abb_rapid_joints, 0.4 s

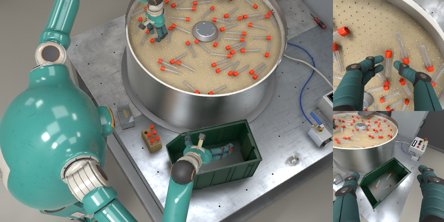R joints 35 69 12 134 -100 74 -84, 459 -227 1106, 65 50 -57, 68 -71 15, 126, tips 0 -75 146, 12 74 147, -12 74 147. L joints 103 84 -82 101 -79 86 150, 486 341 1006, 4 2 -100, -37 93 1, 22, tips 0 20 146, 12 -19 146, -12 -19 147. Torso joints 457. Base. Camera 13 -798 2522, 22 45 -87, 93 -37 4
T_ROB_R: MoveAbsJ [35.4,69.0,11.9,133.5,-99.6,73.7,-83.8], vmax, fine, tool0;
T_ROB_R: g_MoveTo 126.1;
T_ROB_R: Set_thumb [0.0,-74.9,145.6];
T_ROB_R: Set_index [11.5,73.6,146.7];
T_ROB_R: Set_middle [-11.5,73.6,146.7];
T_ROB_L: MoveAbsJ [102.9,84.5,-81.6,100.9,-78.6,85.8,150.3], vmax, fine, tool0;
T_ROB_L: g_MoveTo 21.6;
T_ROB_L: Set_thumb [0.0,19.9,145.9];
T_ROB_L: Set_index [11.5,-19.0,146.5];
T_ROB_L: Set_middle [-11.5,-18.7,146.6];
Set_torso [456.6];
Set_base [0.0,0.0,0.0];

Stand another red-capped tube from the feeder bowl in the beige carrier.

T_ROB_L: MoveAbsJ [102.3,84.0,-81.7,100.7,-79.0,85.2,149.8], vmax, fine, tool0;
T_ROB_L: g_MoveTo 22.5;
T_ROB_L: Set_thumb [0.0,20.0,145.9];
T_ROB_L: Set_index [11.5,-19.2,146.6];
T_ROB_L: Set_middle [-11.5,-18.8,146.7];
